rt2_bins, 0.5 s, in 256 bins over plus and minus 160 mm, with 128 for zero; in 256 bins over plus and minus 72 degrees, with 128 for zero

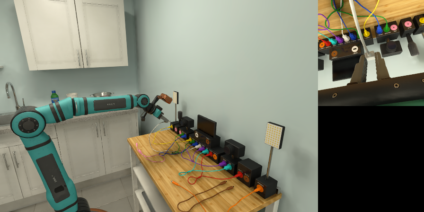R 659 -79 1076, 72 -17 -68, 24 97 1, 18. Camera -49 -911 1482, 60 76 -27, 78 -62 -3

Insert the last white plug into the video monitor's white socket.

0 186 62 75 128 128 128 233
